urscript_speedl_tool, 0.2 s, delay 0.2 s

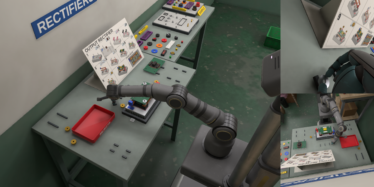R -145 1012 942, 0 100 0, -2 0 100, 8, tips 15 24 91, 15 52 92, 6 36 58. Base. Camera 1032, 0 71 71, 100 0 0

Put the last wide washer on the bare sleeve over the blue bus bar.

speedl(in_tool([-0.207, -0.069, -0.182, 0.00, 0.00, 0.02]), a=5)
rq_move(255)
set_thumb([0.000, 0.000, 0.000])
set_index([0.000, 0.000, 0.000])
set_middle([0.000, 0.000, -0.007])
set_base([0.000, 0.000, 0.00])
